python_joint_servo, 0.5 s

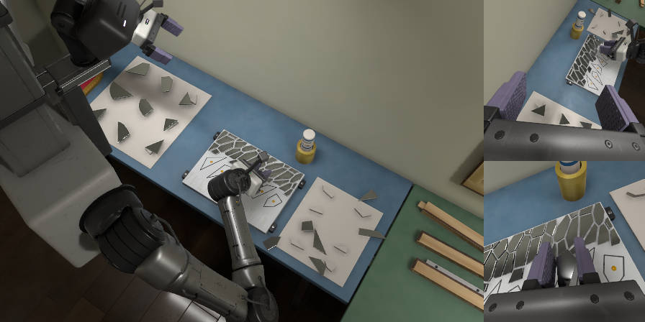R joints 20 39 -57 124 -8 -73 -115, 458 -156 84, 80 5 -60, 6 -100 0, 28. L joints 138 65 -147 135 75 -15 -157, 440 204 341, 49 -66 -57, -81 -59 0, 94. Torso joints 468. Base. Camera 11 -609 1323, 30 37 -88, 76 -65 -1
right.servo_j([0.355, 0.683, -0.990, 2.171, -0.148, -1.278, -2.015])
right.gripper.move(0.028)
left.servo_j([2.406, 1.135, -2.559, 2.363, 1.304, -0.264, -2.737])
left.gripper.move(0.094)
torso.move(0.468)
base.move(0.000, 0.000, 0.000)

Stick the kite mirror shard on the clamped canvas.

right.servo_j([0.296, 0.410, -1.110, 2.136, -0.403, -1.508, -1.992])
right.gripper.move(0.023)
left.servo_j([2.400, 1.136, -2.556, 2.363, 1.296, -0.264, -2.730])
